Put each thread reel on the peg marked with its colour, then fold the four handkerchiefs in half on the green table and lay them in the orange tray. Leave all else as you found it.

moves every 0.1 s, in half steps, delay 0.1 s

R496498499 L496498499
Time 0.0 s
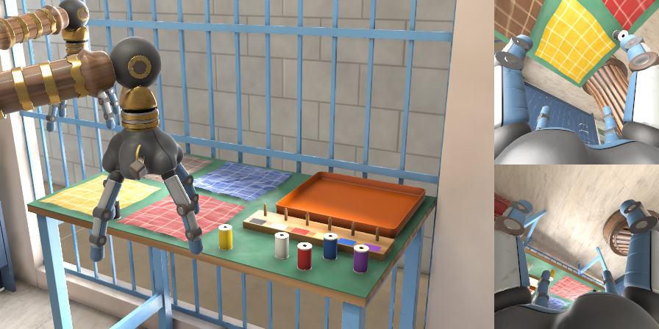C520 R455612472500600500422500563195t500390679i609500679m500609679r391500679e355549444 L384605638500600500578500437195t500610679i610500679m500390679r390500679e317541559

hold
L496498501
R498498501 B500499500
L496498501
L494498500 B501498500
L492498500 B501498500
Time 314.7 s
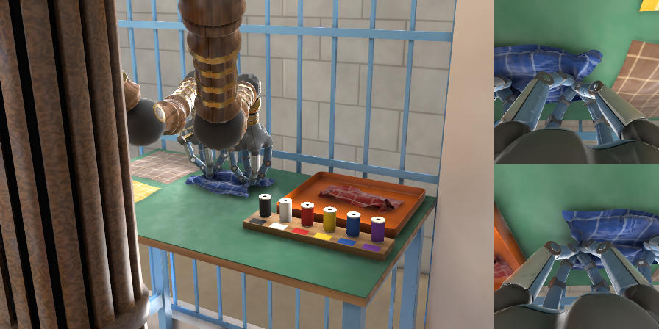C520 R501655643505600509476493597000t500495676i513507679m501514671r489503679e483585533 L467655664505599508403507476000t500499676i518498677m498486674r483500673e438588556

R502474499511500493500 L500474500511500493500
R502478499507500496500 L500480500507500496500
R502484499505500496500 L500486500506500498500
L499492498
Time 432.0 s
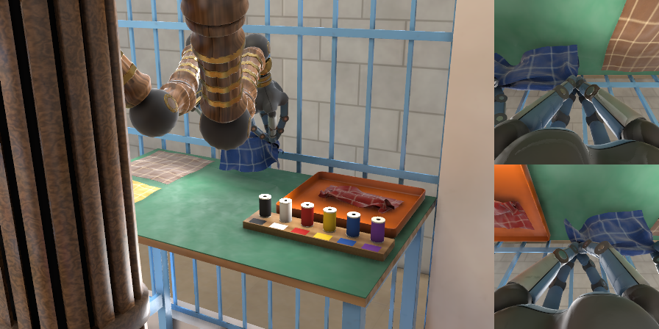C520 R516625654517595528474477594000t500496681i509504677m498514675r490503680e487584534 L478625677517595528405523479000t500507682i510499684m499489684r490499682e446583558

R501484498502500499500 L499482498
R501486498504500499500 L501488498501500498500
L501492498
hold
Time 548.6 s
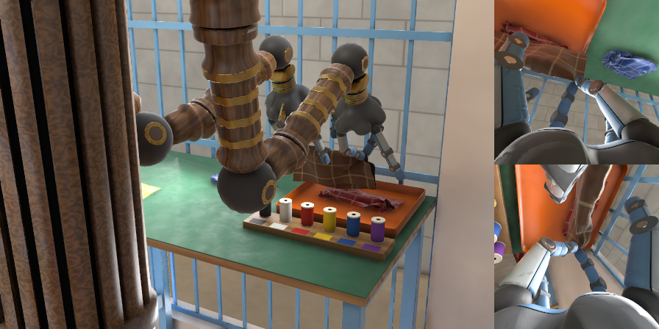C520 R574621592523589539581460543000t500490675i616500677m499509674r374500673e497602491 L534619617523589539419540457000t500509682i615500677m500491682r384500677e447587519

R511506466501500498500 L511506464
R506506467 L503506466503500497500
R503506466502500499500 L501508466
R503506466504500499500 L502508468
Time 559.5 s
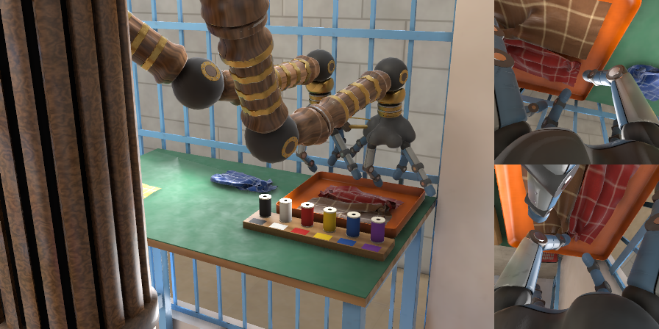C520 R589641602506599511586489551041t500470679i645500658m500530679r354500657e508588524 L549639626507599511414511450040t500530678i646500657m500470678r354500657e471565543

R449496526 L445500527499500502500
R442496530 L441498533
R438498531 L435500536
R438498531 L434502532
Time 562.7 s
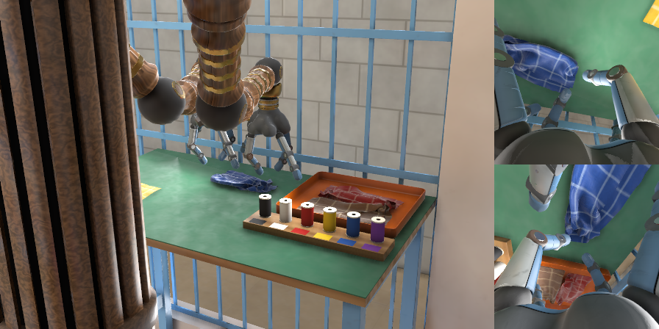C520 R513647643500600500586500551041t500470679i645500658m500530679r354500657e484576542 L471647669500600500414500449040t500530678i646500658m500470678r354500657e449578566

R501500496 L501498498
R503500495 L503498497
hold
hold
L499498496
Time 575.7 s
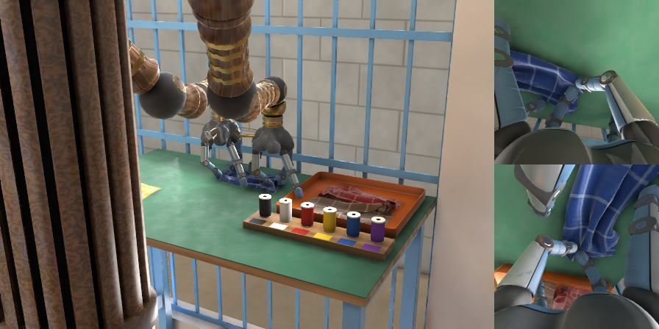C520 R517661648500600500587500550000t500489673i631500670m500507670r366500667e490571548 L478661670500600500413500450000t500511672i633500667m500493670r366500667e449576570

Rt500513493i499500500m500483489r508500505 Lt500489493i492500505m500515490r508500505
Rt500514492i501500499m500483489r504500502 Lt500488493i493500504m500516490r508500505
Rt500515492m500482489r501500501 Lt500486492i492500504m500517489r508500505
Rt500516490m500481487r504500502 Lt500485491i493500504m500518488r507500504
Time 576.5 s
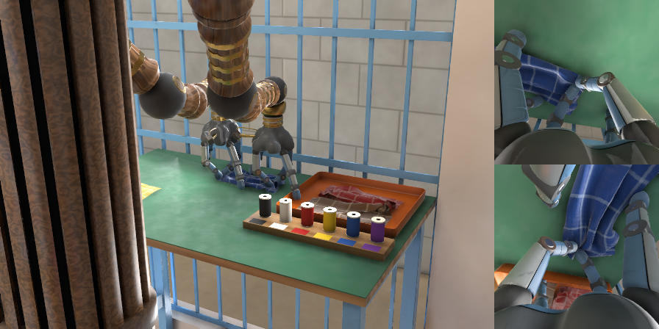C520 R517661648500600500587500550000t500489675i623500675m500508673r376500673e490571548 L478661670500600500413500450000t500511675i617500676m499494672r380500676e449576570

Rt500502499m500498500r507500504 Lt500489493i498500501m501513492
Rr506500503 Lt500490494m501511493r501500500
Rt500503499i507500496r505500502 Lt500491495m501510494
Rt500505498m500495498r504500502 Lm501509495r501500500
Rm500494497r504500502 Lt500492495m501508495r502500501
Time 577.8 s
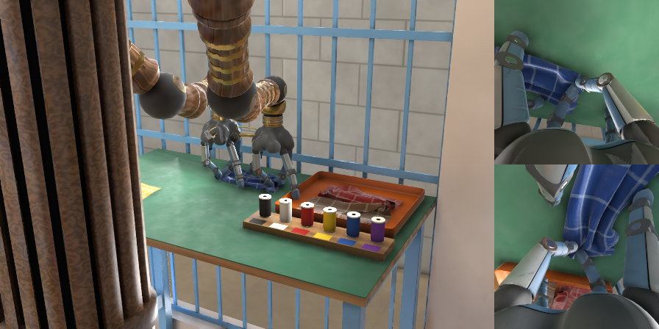C520 R517660648500600500587500550000t500490676i626500673m500508674r383501676e490571547 L478660670500600500413500450000t500510676i616500677m499494673r384500677e450576570

R499482496t500518488m500476483 L499482498
R499480498t500512492i502500499m500483489r503499501 L499478498
R501478498t500507496m500491495r504500502e494492510 L501478498
R501478498t500506496m500492495r502500501e494492508 L501478496
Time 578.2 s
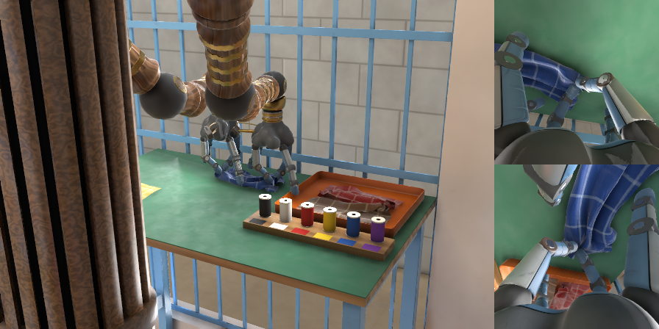C520 R517656647500600500587500550000t500489676i628500672m500508674r386500677e488572547 L478656670500600500413500450000t500510676i616500677m499494673r384500677e450576569

R499478498e500492506 L499478498
R499480496i502500499r499500499e504492507 L499480498
R499480496 L499478498
R499478496 L499478496
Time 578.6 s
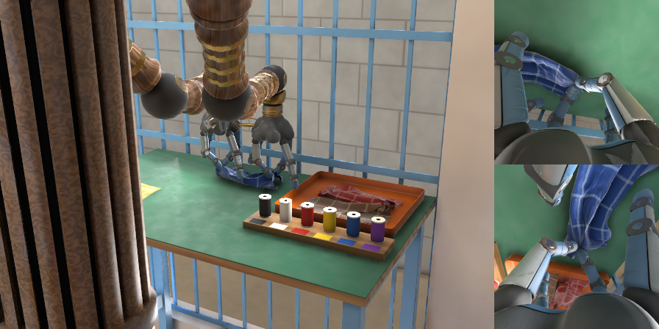C520 R517652647500600500587500550000t500489676i628500672m500508674r386500677e487572547 L478652670500600500413500450000t500510676i616500677m499494673r384500677e451575569

R499476496502500499500r499500500 L499476496502500499500
R499476496505500496500 L499476496505500496500
R499474496507500496500 L498474494507500496500
R498472494507500496500 L498472494507500496500
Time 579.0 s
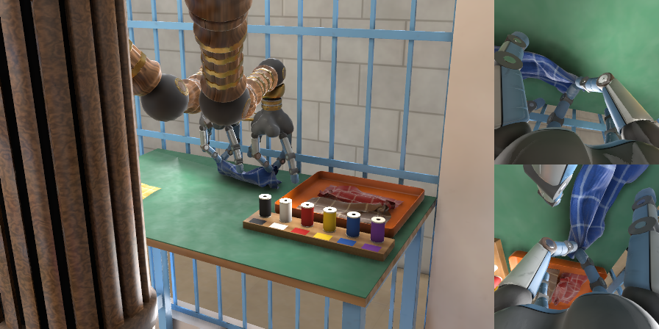C520 R516647647502600503587497550000t500489676i629500671m500508674r385500677e485575544 L478647670502600503413503450000t500510676i616500677m499494673r384500677e451577566

R498472494507500496500 L498470494507500496500e505500486
R498474494507500494500 L496472495507500496500
R498472494507500494500 L497472497507500496500
R496472495507500496500 L498472494507500496500
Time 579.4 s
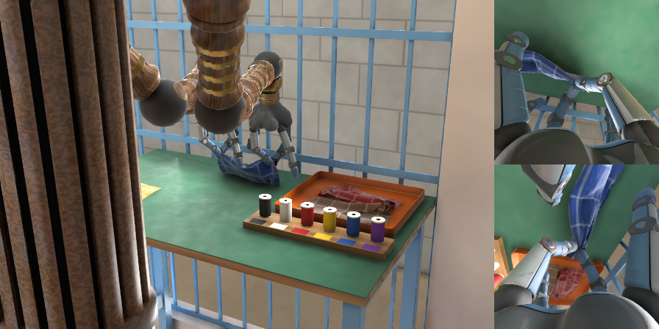C520 R516640647506599509586491550000t500489676i629500671m500508674r385500677e483578540 L477641670505599509414509451000t500510676i616500677m499494673r384500677e451579561

R498472494507500496500 L498472494507500496500
R498472494507500496500 L498472494507500496500
R498472494507502496500 L498472494507500496500
R498474494507502496500 L498472494507500494500
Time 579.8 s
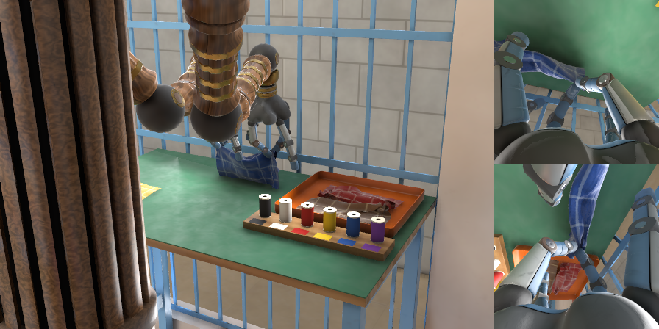C520 R516635646509599515586485548000t500489676i629500671m500508674r385500677e482581536 L477635669508599515414515451000t500510676i616500677m499494673r384500677e449581557

R497472497507500496500 L498472494507500494500
R498472494507500494500 L497474497509500495500
R498472494509500494500 L497474497509500495500
R496472495509500495500 L498472494507500496500e503502489
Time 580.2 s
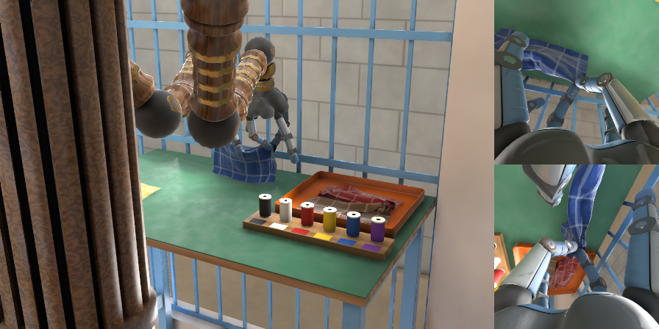C520 R516629646513597521586479547000t500489676i629500671m500508674r385500677e480584532 L477629669512597521415521452000t500510676i616500677m499494673r384500677e448583554

R496472495507500496500 L498472494507500496500e506500490
R498474494507500496500 L498472494507500496500
R499474496507500496500 L498472494507500496500
R499474496507500496500 L497474497507500496500
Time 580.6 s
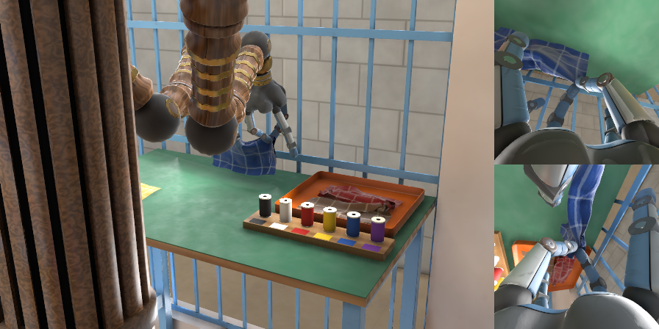C520 R515623645515595526585473546000t500489676i629500671m500508674r385500677e480586530 L477623668516595527415527454000t500510676i616500677m499494673r384500677e447584551

R499478496505500496500 L497480497505500496500
R499486496503500497500 L499486496503500497500
hold
hold
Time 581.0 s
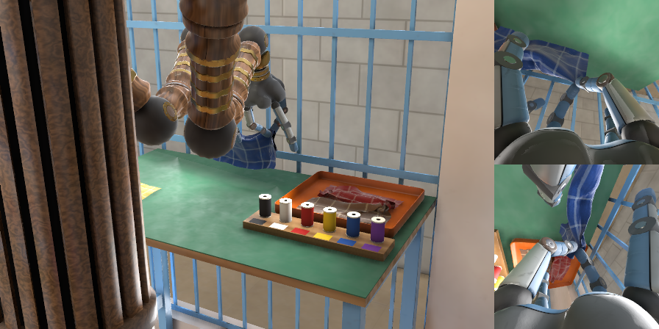C520 R515620645517594529584470545000t500489676i629500671m500508674r385500677e479586528 L476620668518594529416530455000t500510676i616500677m499494673r384500677e446585549

hold
hold
hold
hold
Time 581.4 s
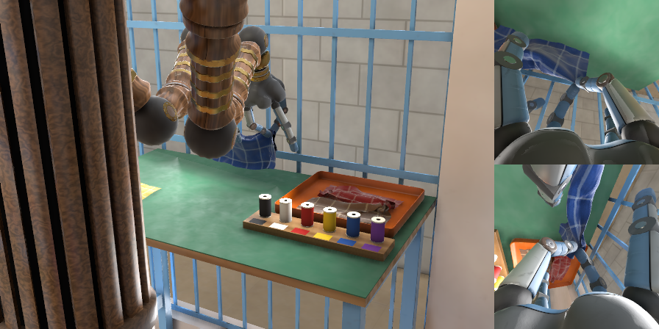C520 R515620645517594529584470545000t500489676i629500671m500508674r385500677e479586528 L476620668518594529416530455000t500510676i616500677m499494673r384500677e447585550

hold
hold
hold
hold
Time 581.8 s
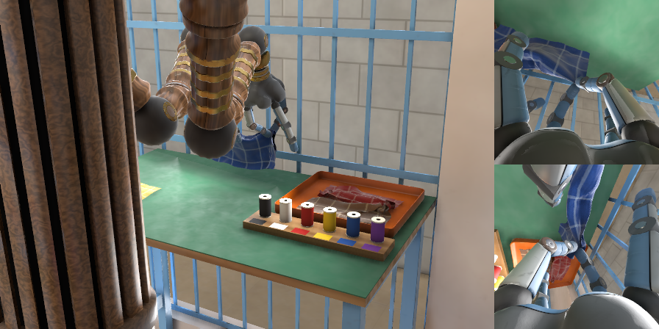C520 R515620645517594529584470545000t500489676i629500671m500508674r385500677e479586528 L476620668518594529416530455000t500510676i616500677m499494673r384500677e447585550

hold
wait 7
R501500502 L499500502
R500502508 L498502509
R499504513 L498504515
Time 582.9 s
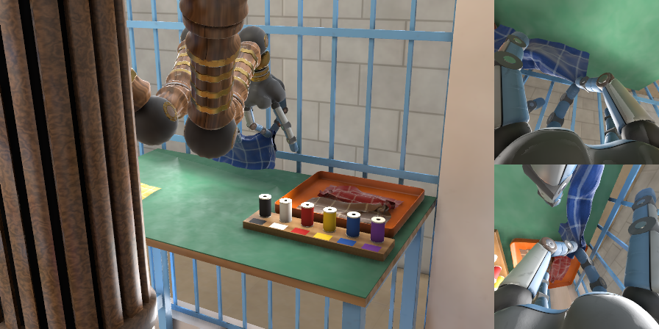C520 R515620646517594529584470545000t500489676i629500671m500508674r385500677e479586529 L476620669518594529416530454000t500510676i616500677m499494673r384500677e447585550

R498506517500498500500 L497508519
R498508523 L496510524498500501500
R498510530498500501500 L495510528
R498512530498500501500 L496508532500498500500e501488535
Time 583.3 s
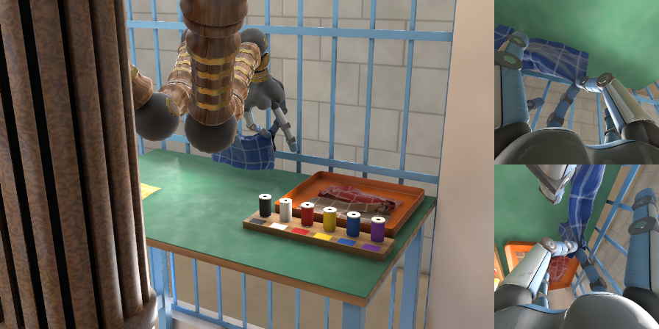C520 R515622651517594529584471546000t500489676i629500671m500508674r385500677e479583534 L476622674517594528416529454000t500510676i616500677m499494673r384500677e448583556

R498510530t500508495m500490494 L496510532e492494538
R498510530500498500500t500511494m500487492r499500500 L496512530499498502500e493492537
R498510530499498502500t500513492m500484489 L495512528e503486534
R498512523t500510494m500487492r501500500 L497510526500500500500
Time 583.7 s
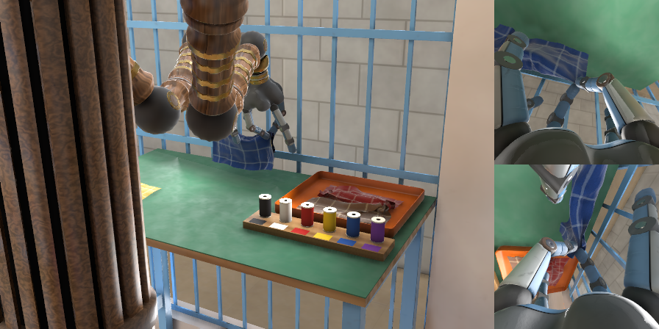C520 R514625659517595527584472547000t500489676i629500671m500508674r384500677e480578540 L475625682516595527416527453000t500510676i616500677m499494673r384500677e447581563

R500512516t500513492m500483489r501500500 L497512519500500500500
R499514511500500500500t500512493m500485490r501500500 L497514511498500501500
R497516505498500501500t500507496i499500500m500492495r501500500 L495516505
R498518499498498501500 L496518501
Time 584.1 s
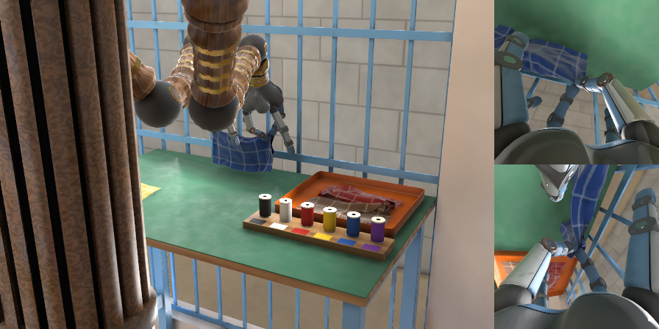C520 R514629663516595525584474547000t500489676i628500672m500508674r386500677e481575543 L474629687516595525416526452000t500510676i616500677m499494673r384500677e447579566

R498518494499498502500i498500501r499500500 L496520495499500502500
R495520491499500502500i495500503m500491495 L497518490
R494520487499500502500i494500503 L495518489499500502500
R494520485497500503500i496500502 L492520486496500501500
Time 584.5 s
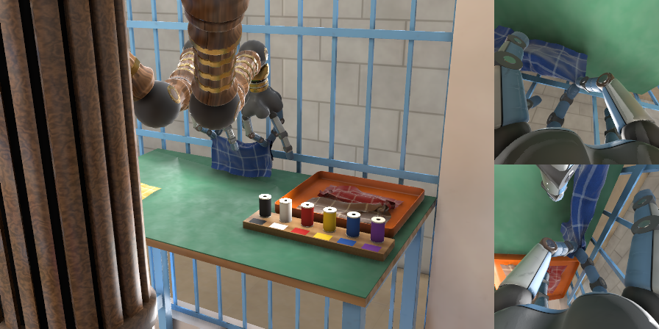C520 R513634662514596524584475548000t500489677i625500673m500508675r385500677e481576542 L473634686514596524416525452000t500510676i616500677m499494673r384500677e446581566

R491520484i497500501 L491520484496500501500
R491520482498500501500i497500501 L490520480497500503500
R490520478496500501500i497500501 L490520478
R488518478497500503500i496500502 L490520478496500501500
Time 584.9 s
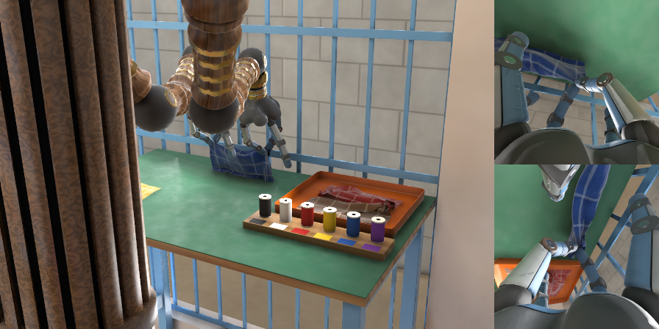C520 R511639658513597522584477549000t500489677i619500676m500508675r385500677e481578540 L471639682513597522415522451000t500510676i616500677m499494673r384500677e443583564

R487520476497500503500 L490520478496500501500
R490520478497500503500i497500501 L487520476497500503500
R490520478497500503500 L487520476497500503500e498504492
R490520478496500501500 L488518478497500503500
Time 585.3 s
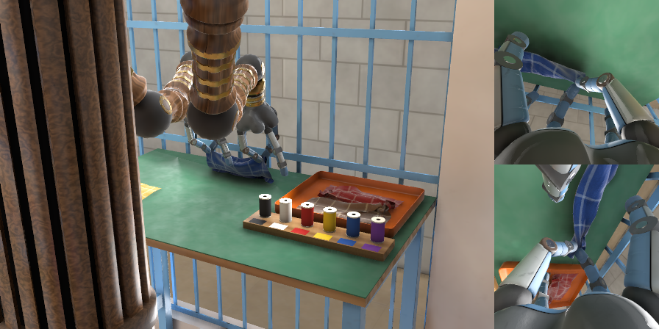C520 R508644654511597519585481549000t500489677i615500677m500508675r385500677e480580537 L468644678511597519415520451000t500510676i616500677m499494673r384500677e441585561

R488522478496500501500 L490518478497500503500
R488520478497500503500 L488520478497500503500
R488520478497500503500 L488520478496500501500
R488518478497500503500 L488520478496500501500
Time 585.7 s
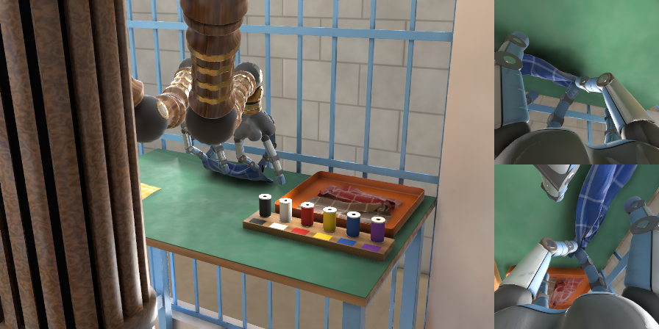C520 R506649649510598516585483550000t500489677i615500677m500508675r385500677e479582534 L465649673510598517415517450000t500510676i616500677m499494673r384500677e439587558

R490518478497500503500 L490518480497500503500
R490516480496500501500 L490516480497500503500
R490514480496500501500 L490514480494500502500
R491512482497500503500e494498500 L491512482494500502500
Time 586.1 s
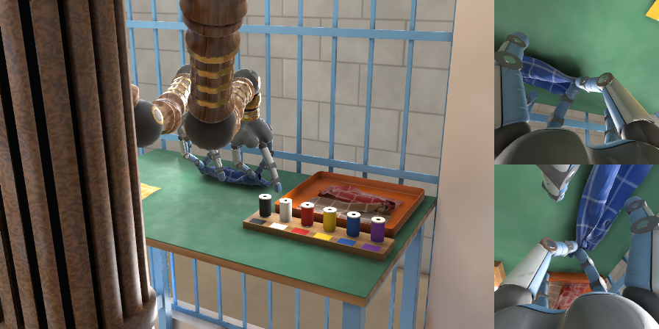C520 R503653645509599514585486550000t500489677i615500677m500508675r385500677e479584532 L463653669508599514415514450000t500510676i616500677m499494673r384500677e436589557

R491512482495500504500 L491510482497500503500
R489510482495500504500 L491510482497500503500
R491510482495500504500 L489510482495500504500
R491510482495500504500 L491510482495500504500
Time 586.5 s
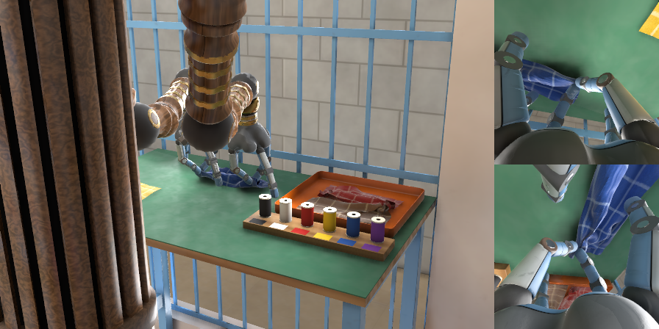C520 R501656642506599510586490551000t500489677i615500677m500508675r385500677e478584531 L461656665506599510414511449000t500510676i616500677m499494673r384500677e435590556

R491512482497500503500 L491510482495500504500
R493510483497500503500 L491510484
R494506485 L494506485497500503500
R495504489498500501500 L495504489
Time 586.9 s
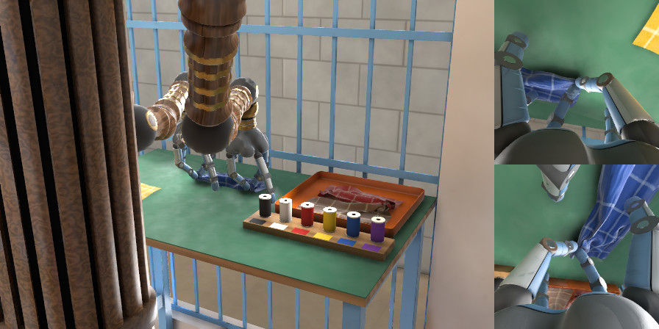C520 R499659638504600507586493551000t500489677i615500677m500508675r385500677e478585530 L458659662504600507414507449000t500510676i616500677m499494673r384500677e434591555

R498504492498500501500 L498502492
R499500496 L498502494
hold
hold
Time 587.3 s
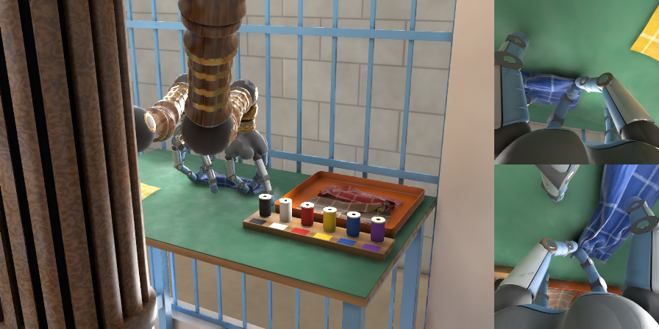C520 R498659637504600506586494551000t500489677i615500677m500508675r385500677e478585530 L458660661503600506414506449000t500510676i616500677m499494673r384500677e433591554

hold
Rt500505497i503500499m500494496r497500498 Lt500485489i503500499m501518486r497500499
Rt500495499i514500493m500505500r485500492 Lt500498496i514500493m501502496r486500492
Rt500485502i523500486m500517504r476500485 Lt500514502i521500488m501483504r483500490
Rt500482503i522500486m500521505r479500486 Lt500518504m501476507r480500487
Ri516500489r485500489 Lt500518505i516500489m500476508r481500486
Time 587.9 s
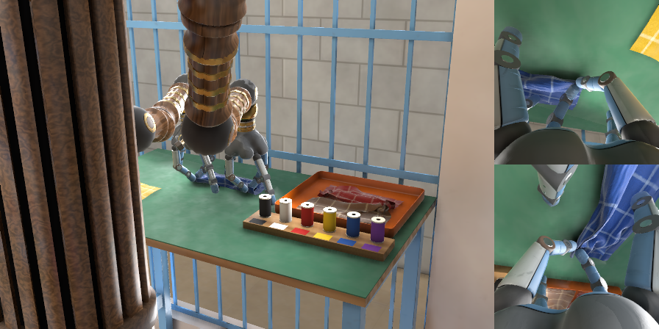C520 R498659637504600506586494551018t500480677i632500668m500517676r368500668e478585530 L458660661503600506414506449011t500518676i632500669m500487673r370500669e433591554

R501498496i510500492r491500494 Lt500508502i512500491m500488504r487500490
Rr491501493 Lt500502500m500496501
Ri502500498r491501492
Rr493501494
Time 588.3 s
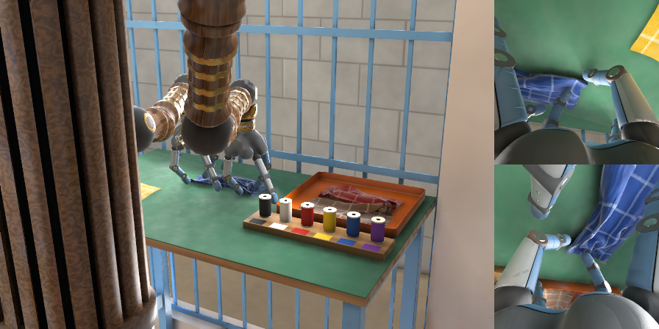C520 R498659637504600506586494551039t500471679i642500661m500529679r358499662e478585529 L458660661503600506414506449040t500530679i645500659m500470679r355500658e433591554

Ri503500497r492501493 L501496498i502500498
Ri504500496r492501493
Rr498500498
R499494498i503500497r501500501 L499496496
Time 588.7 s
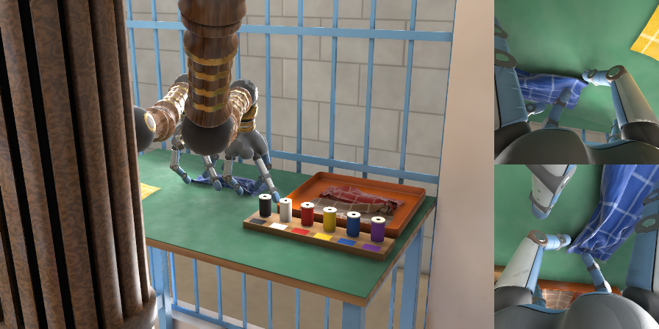C520 R498659637504600506586494551039t500471679i642500661m500529679r352500655e478585529 L458659661503600506414506449040t500530679i644500659m500470679r354500658e433591554

R499492498498500501500r502500502 L499492496498500501500i503500497
R499488498r502500502 L501488498
R501484498499500502500i503500497 L502484499498500501500e519490509
R501482498499500502500 L499482498499500502500
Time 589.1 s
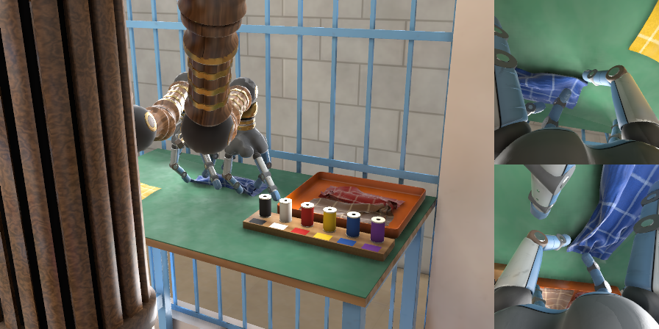C520 R498657637503600505586495551039t500471679i641500662m500529679r353500657e478585530 L458657661503600505414505449040t500530679i644500660m500470679r354500658e435591555

R501484498498500501500i503500497 L501482498499500502500
R502484499498500501500t500497500i503500497m500503500 L502484499497500503500t500503500m500498500
R502484501497500503500i503500497 L502486501
R505486505i503500497 L505486505498498501500t500502500m500498500
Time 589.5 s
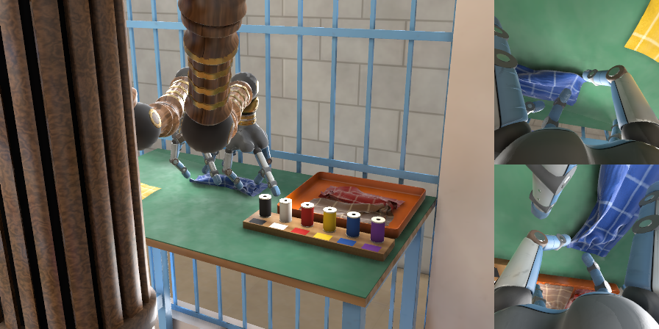C520 R498654637502600503586497551042t500469679i638500664m500531679r354500657e478584532 L458654661502600503414503449042t500531679i644500660m500469679r354500658e437589557

R506488509498498501500 L508486508
R507490511i505500496 L511488509498498501500
R507490511498498501500i506500495 L508490508
R507488511 L508490508499498502500
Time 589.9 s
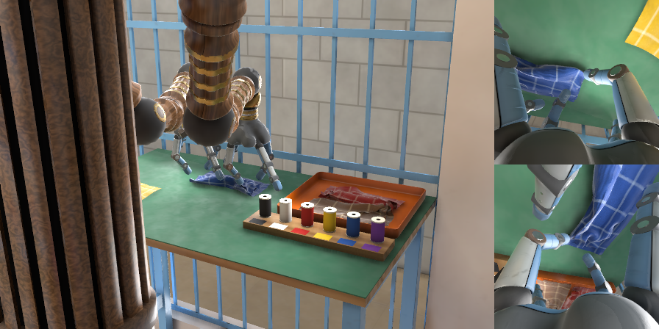C520 R500652640501600501585498552045t500468679i639500664m500532679r354500657e479581536 L460652664501600501415502448045t500532679i644500660m500468679r354500658e440587560

R507488511500498500500i505500496 L509488510
R509490510499498502500i505500496 L511488509
R509490510499498502500i505500496 L510488508500498500500
R506488509i503500497 L508490508
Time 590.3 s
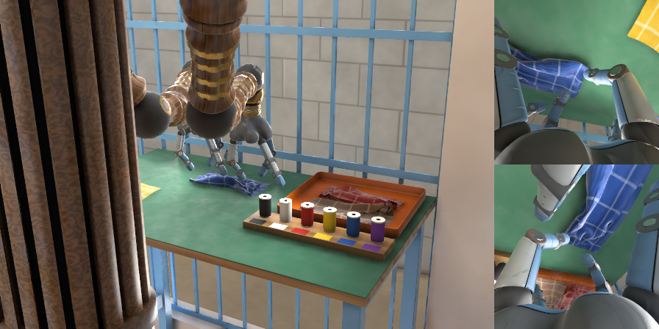C520 R502650643500600500584500553045t500468679i643500660m500532679r354500657e480578540 L462650666500600501415501447045t500532679i644500660m500468679r354500658e442584563

R505492505 L505492505498498501500
R502494501 L502494501
R502496499500498500500i501500499 L502496499
hold
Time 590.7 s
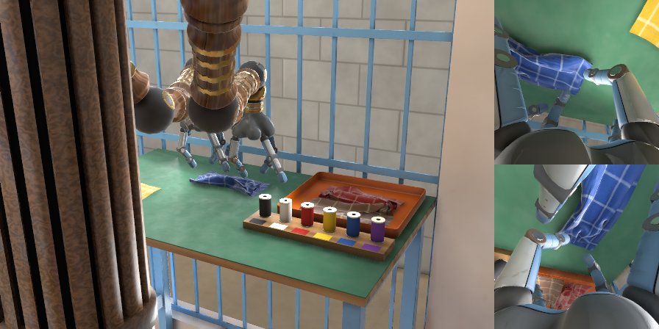C520 R502649644500600500584500554045t500468679i645500658m500532679r354500657e480577541 L463649668500600500416500446045t500532679i644500660m500468679r354500658e443583565

R499498498500500500500
R499498496
R499500496t500501500m500499500 L499498496t500499500m500501500
R499502498 L495500495
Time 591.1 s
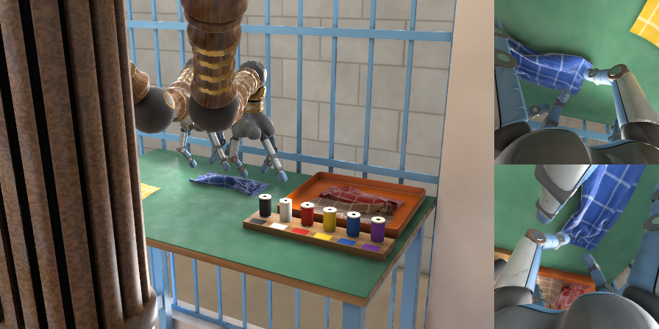C520 R502649644500600500584500554045t500468679i646500658m500532679r354500657e480577541 L463649668500600500416500446045t500532679i644500660m500468679r354500658e443583565

R498506499498500499500t500503499m500497499 L492502494i502500498m500502499
R496510499t500506498i496500503m500492497r503500502 L488504493t500495498i500500499m500508497r503500503
R496512499498500499500t500502499i500500501m500497499r501500500 L485504492t500499499i502500498m500502499r499500500
R496512499497500497500t500506498i497500503m500492497r502500502 L485504490t500494498i502500498m500508497r503500502
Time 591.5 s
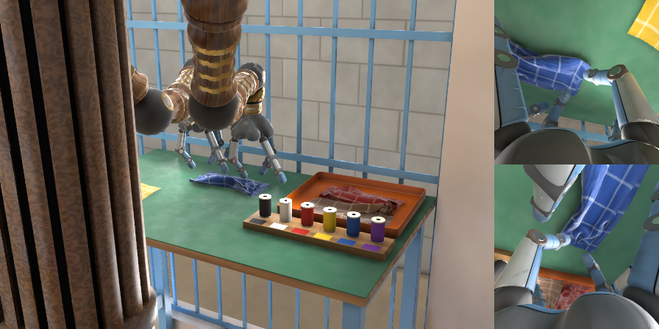C520 R502651645501600498584500554036t500472678i644500659m500527677r356500659e481575543 L461650667500600500416500446037t500529678i641500662m500472677r355500659e442584564

R496512499497500497500t500499501i503500498m500501501r498500498 L487506489t500500501i505500495m500499501r499500499
R493512498498500499500t500504498i498500501m500494497r502500502 L487506491500502500500t500499499i504500496m500503499r499500499
R496512499498498499500t500498501i502500498m500503502r500500499 L487504491t500493497i501500499m500511495r499500499
R498512499t500503499i499500500m500496499r498500498 L485504492t500501501i505500495m500498501r496500497
